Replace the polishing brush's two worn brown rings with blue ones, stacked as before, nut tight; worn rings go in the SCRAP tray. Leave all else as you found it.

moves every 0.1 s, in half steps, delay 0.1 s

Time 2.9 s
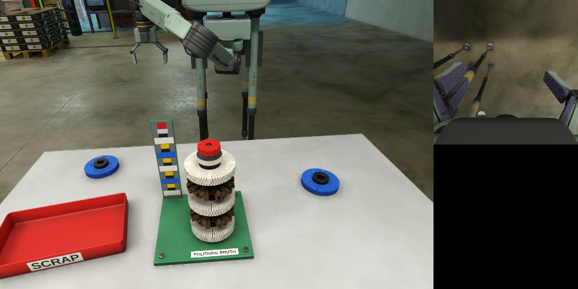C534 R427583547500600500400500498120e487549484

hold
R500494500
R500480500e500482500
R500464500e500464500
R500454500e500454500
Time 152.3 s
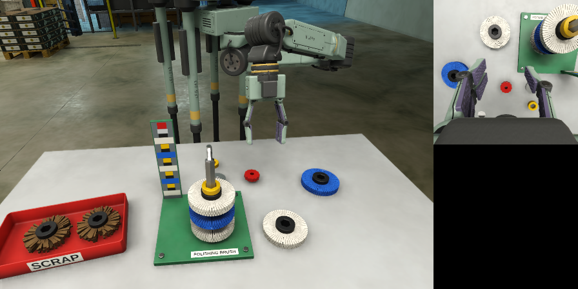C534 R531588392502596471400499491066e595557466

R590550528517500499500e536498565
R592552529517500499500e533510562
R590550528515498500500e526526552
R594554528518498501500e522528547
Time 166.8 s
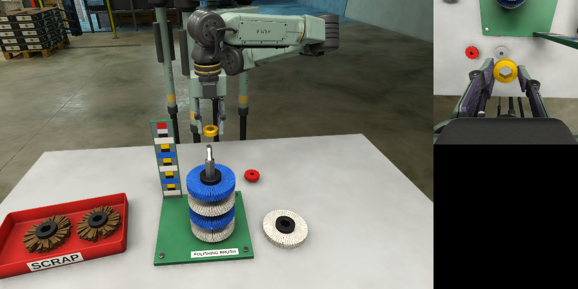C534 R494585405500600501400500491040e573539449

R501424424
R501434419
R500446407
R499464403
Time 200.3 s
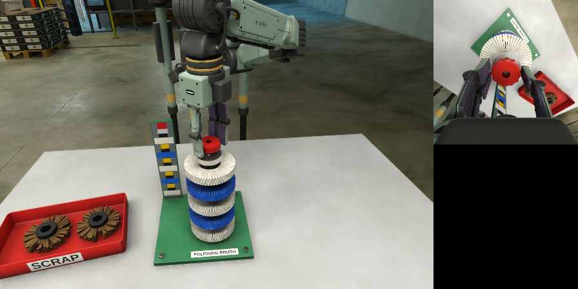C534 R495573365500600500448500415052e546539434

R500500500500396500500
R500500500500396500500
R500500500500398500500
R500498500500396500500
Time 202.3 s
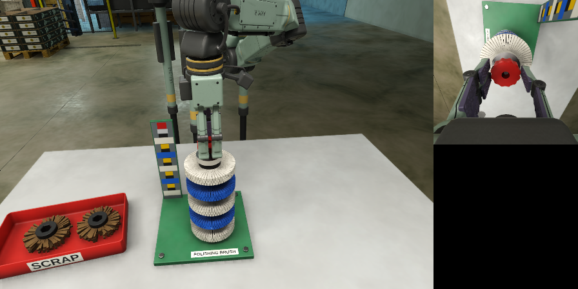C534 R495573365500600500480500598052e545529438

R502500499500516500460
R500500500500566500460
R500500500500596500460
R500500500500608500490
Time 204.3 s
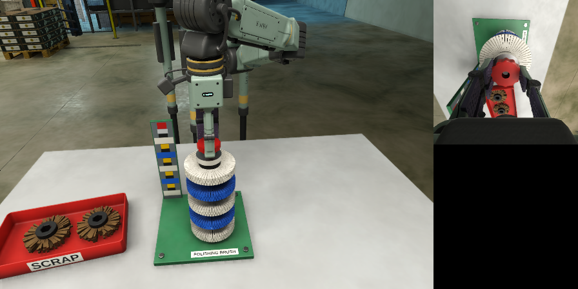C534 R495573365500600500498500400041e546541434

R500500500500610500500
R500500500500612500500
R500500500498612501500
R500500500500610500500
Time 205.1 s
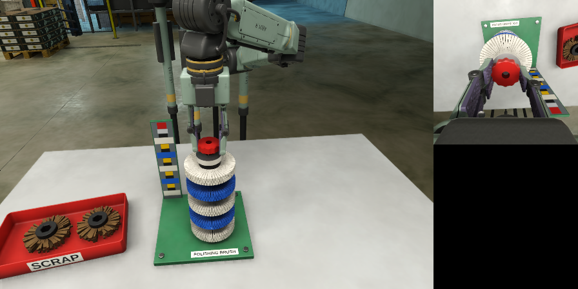C534 R495573365500600500401500512041e546542433

hold
hold
hold
R500500500500482500511
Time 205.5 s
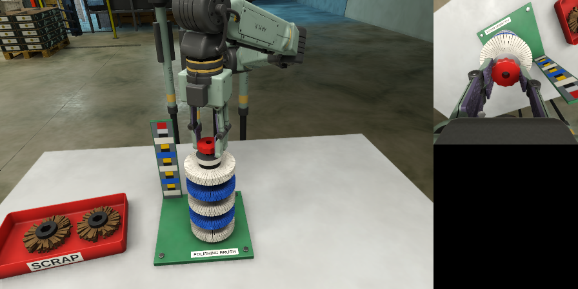C534 R495573365500600500408500539041e546543433

R500500500500460500500
R500500500500430500500
R500500500500404500500
R500500500498392501500
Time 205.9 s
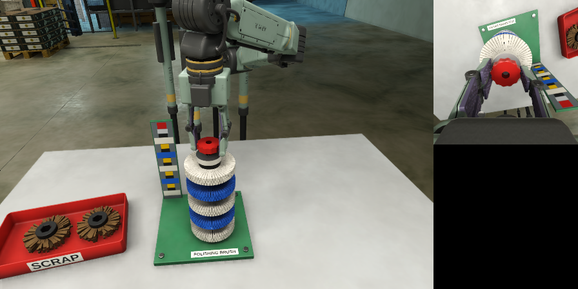C534 R495573365500600500400500510052e546542433

R500500500498390501500
R500498500500390500500
R500500500500390500500
R500500500500392500500
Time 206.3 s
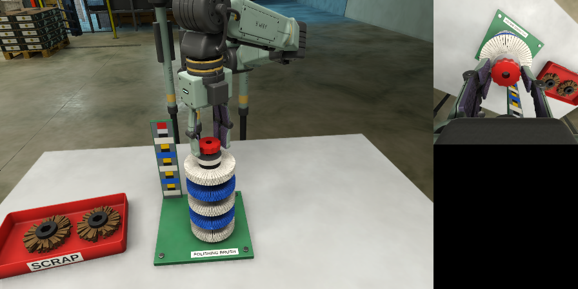C534 R495573365500600500425500433052e546540434

R500500500500388500500
R500500500501390502500
R500500500500390500500
R502500499500390500500
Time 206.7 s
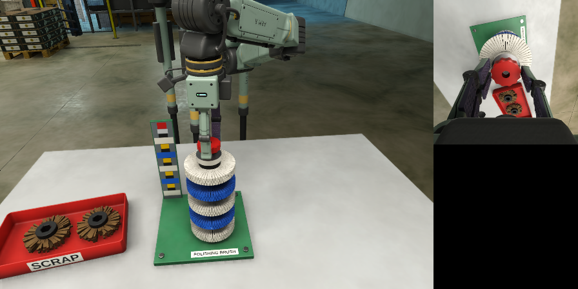C534 R495573365500600500499500400052e546538435

R500498500498390501500
R501500502500390500500
R498500501500390500500
R499500498500392500500
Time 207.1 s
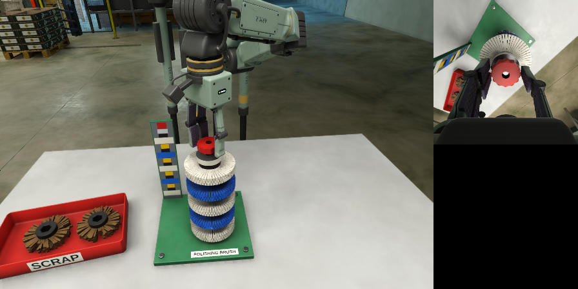C534 R495573365500600500574500432052e546535436

R500500500500388500500
R501500502500388500500
R500500500500390500500
R500500500500388500500
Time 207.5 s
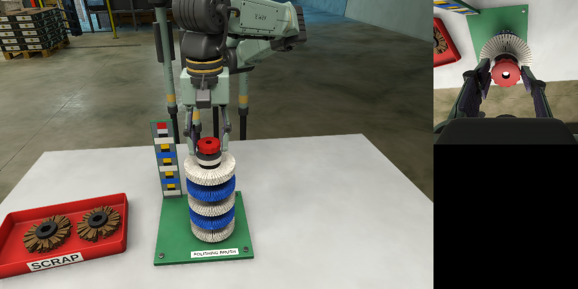C534 R495573365500600500600500508052e546532437

R500500500500390500500e501500502
R500498500500388500500
R500500500500390500500e502502499
R500500500500388500500e502504499
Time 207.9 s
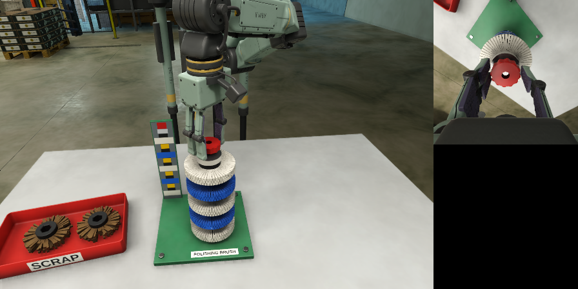C534 R495573365500600500561500579052e545531438

R500500500500388500500
R500500500500388500500
R498498501500402500460
R500500500500454500460
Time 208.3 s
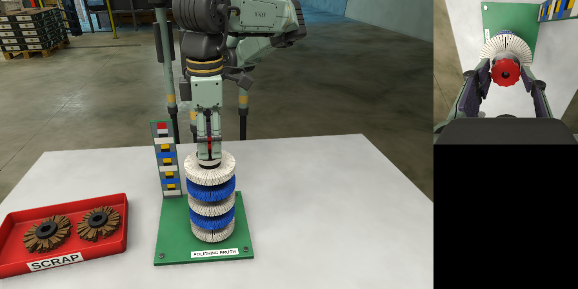C534 R495573365500600500481500598052e545530438

R502502499500514500460
R502502499500566500460
R500500500500596500460
R500500500500610500490
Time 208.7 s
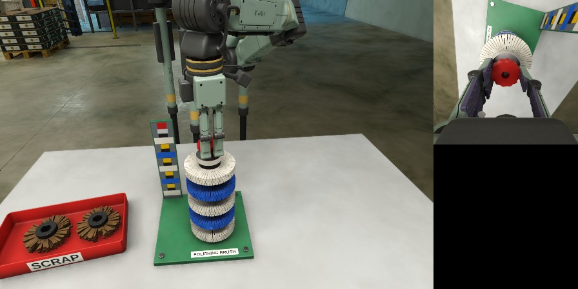C534 R495573365500600500482500598042e545530438

R500500500500610500490
R500500500500612500490
R500500500500610500500
R500500500500612500500
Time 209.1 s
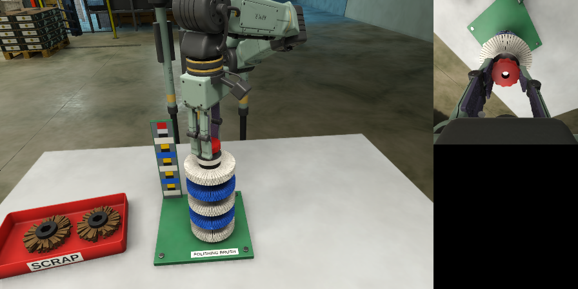C534 R495573365500600500560500580041e546533437

R500500500500610500500
R500500500500610500500
R500500500500612500500
R500500500500610500500
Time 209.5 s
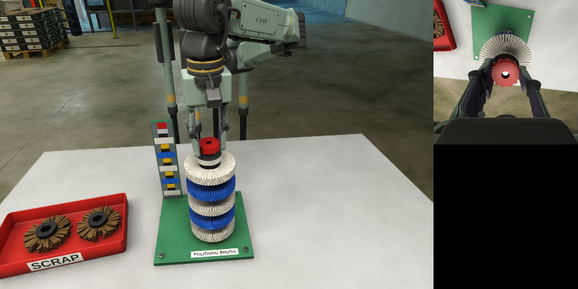C534 R495573365500600500600500508041e546536436

R498500501500612500500
R498500501500610500500
R498500501500610500500
R498500501500612500500
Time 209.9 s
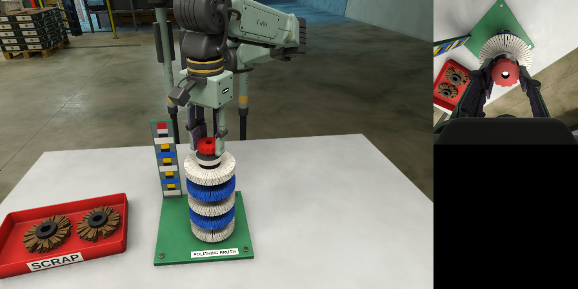C534 R495573365500600500573500432041e547539434

R498500501500610500500
R498500501500614500500
R498500501500614500500
R499500503500610500500
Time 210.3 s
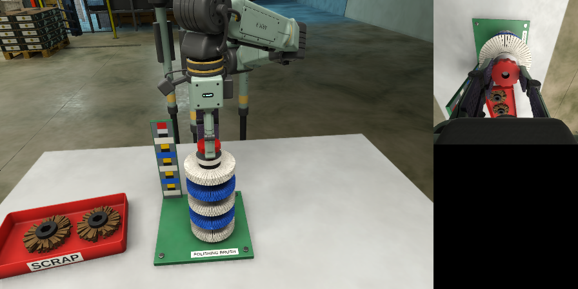C534 R495573365500600500498500400041e546541433

R499500503500612500500
R499500503500612500500
R499500503500610500500
R499500503500612500500
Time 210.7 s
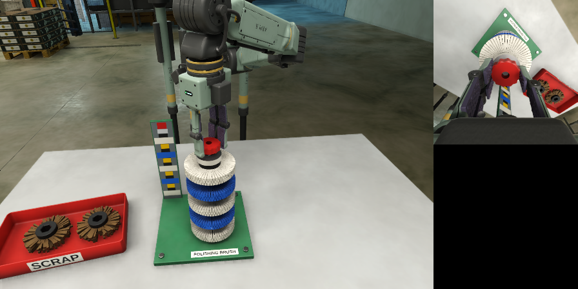C534 R495573365500600500425500434041e546543433

R501500502500614500500e503494503
R501500502500612500500
R501500502500600500500
R501500502500564500500
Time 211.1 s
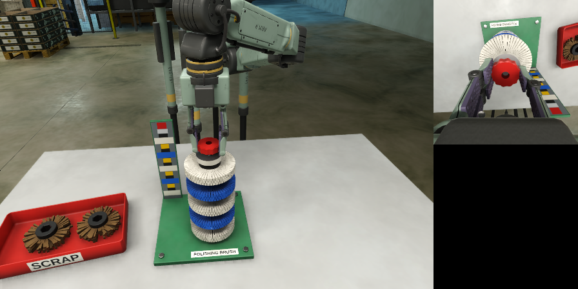C534 R495574365500600500401500512041e546542433

hold
R501500502500504500500
hold
hold
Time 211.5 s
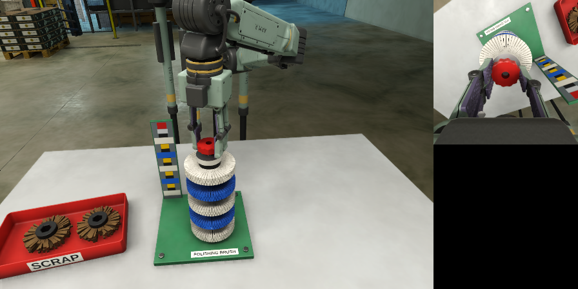C534 R495574365500600500408500540041e546543433

R501500502500482500511
R501500502500460500500
R500500500500430500500
R500500500500410500500
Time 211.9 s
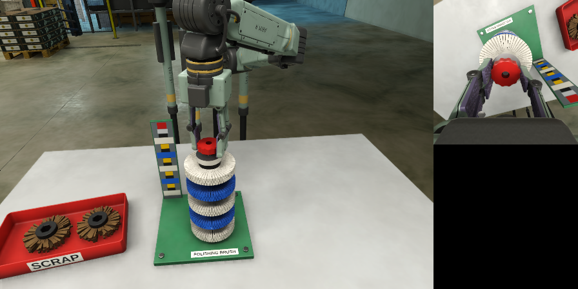C534 R495574365500600500404500526047e547543433

R500500500500400500500
R500500500500396500500
R500500500500396500500
R500500500500398500500
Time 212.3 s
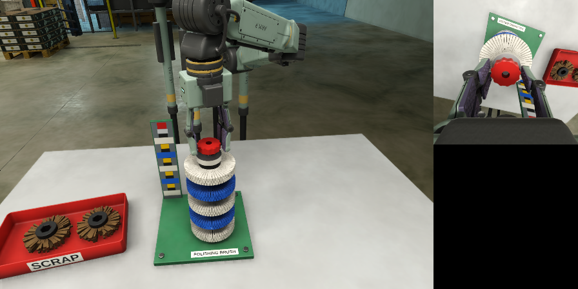C534 R495574365500600500410500456052e546541433

R500500500500396500500
R500500500498396501500
R502500499498398501500
R502500499500398500500
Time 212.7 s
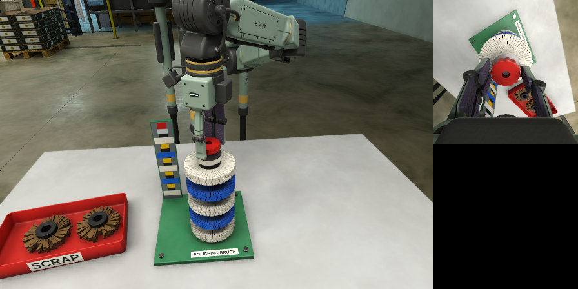C534 R495574365500600500467500405052e547539434

R500500500500396500500
R498500501501398502500
R500500500501398502500
R502500499500396500500
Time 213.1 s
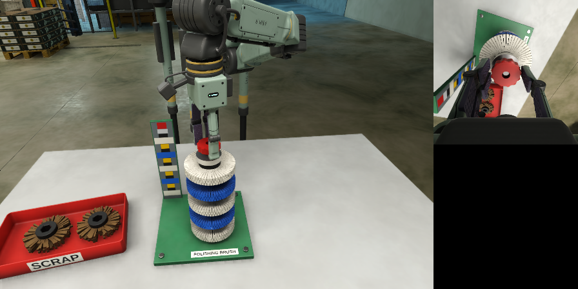C534 R495574365500600500542500409052e547537435

R500500500500398500500
R498500501500396500500
R500500500500398500500
R500498500500400500500
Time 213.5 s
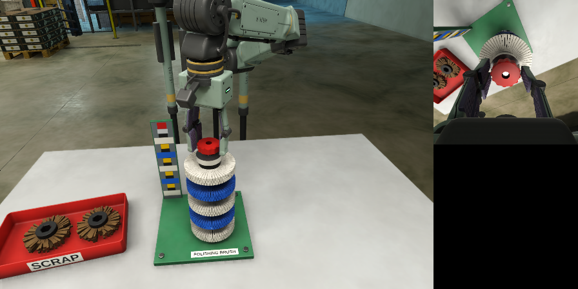C534 R495574365500600500594500466052e546534436

R500500500500396500500
R500500500500394500500
R500500500500396500500e499496503
R500500500500398500500
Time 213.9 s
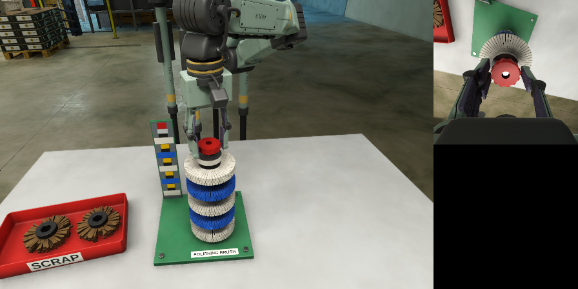C534 R495574365500600500591500541052e546531438

R500500500500396500500e498498501
R500498500500396500500e501506497
R500500500500396500500
R500502500500398500500
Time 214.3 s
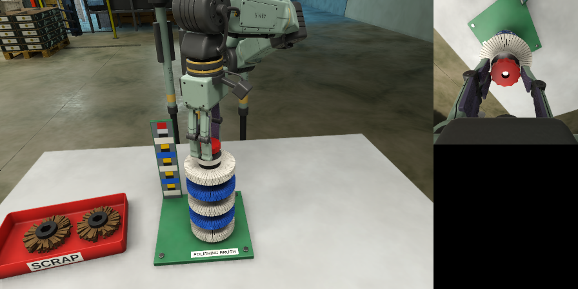C534 R495573365500600500537500593052e546531437

R500500500500398500500
R500498500500406500460
R500500500500456500460
R500500500500516500460
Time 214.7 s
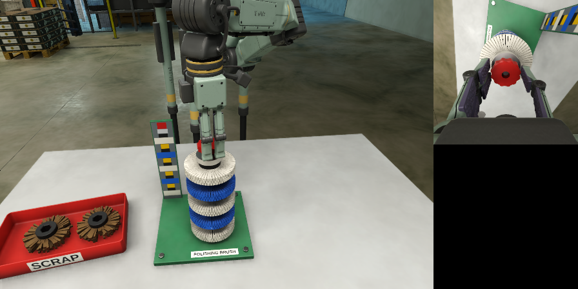C534 R495573365500600500464500593052e545529439

R500500500500566500460
R500500500500598500460
R500500500500612500490
R500500500500610500490
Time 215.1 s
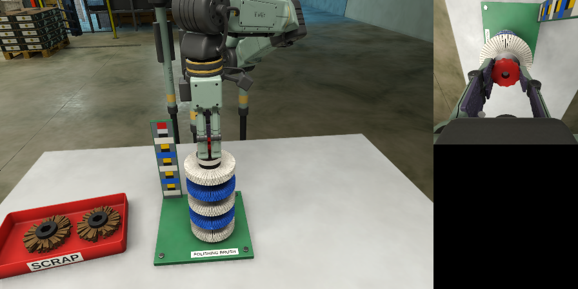C534 R495574365500600500503500600042e545530438

R500500500500612500490
R500500500500610500500
R500500500500612500500
R500500500500610500500
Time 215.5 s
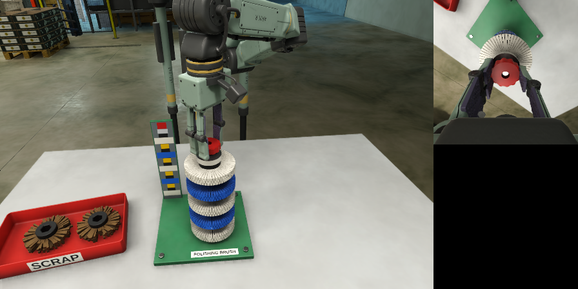C534 R495574365500600500576500565041e546534437

R500500500500612500500
R500500500500610500500
R498500501500612500500
R498500501500612500500
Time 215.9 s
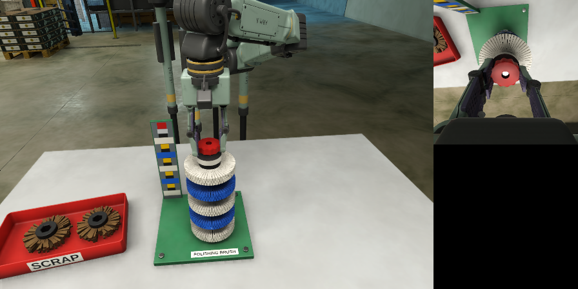C534 R495574365500600500599500488041e547537435

R498500501500612500500
R498500501500610500500
R498500501500610500500
R498500501500610500500
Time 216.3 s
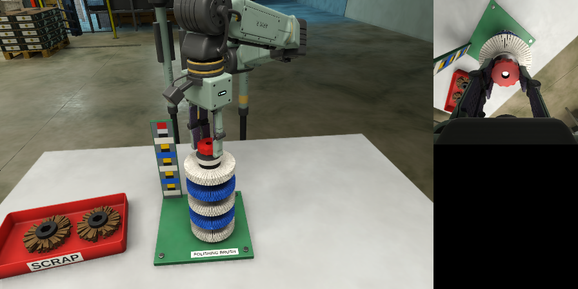C534 R495574365500600500557500418041e547539434

R498500501500612500500
R499500503500610500500
R499500503500610500500
R499500503500612500500
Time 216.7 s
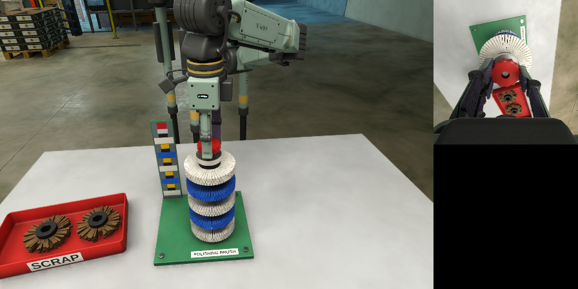C534 R495574365500600500478500402041e547541433

R501500502500610500500
R501500502500612500500
R501500502500612500500
R501500502500610500500e502492504
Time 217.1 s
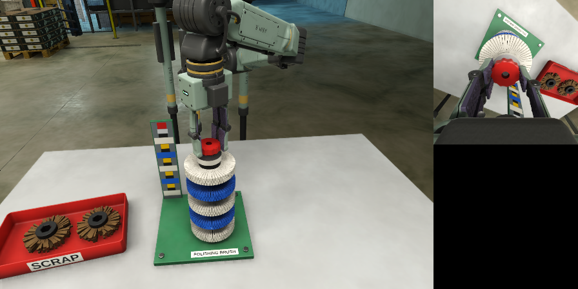C534 R495574365500600501413500451041e546543433

R501500502498610501500
R501500502498604501500
R501500502500562500500
R500500500500522500500
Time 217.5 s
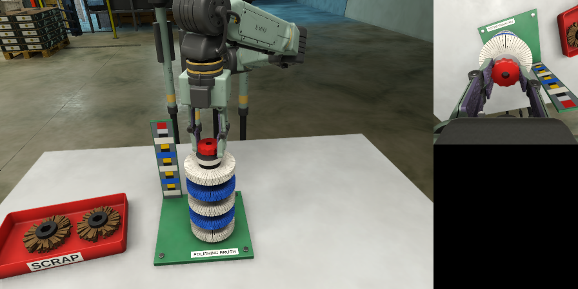C534 R495574365500600500405500530041e547543433

hold
hold
R501500502500482500511
R501500502500460500500
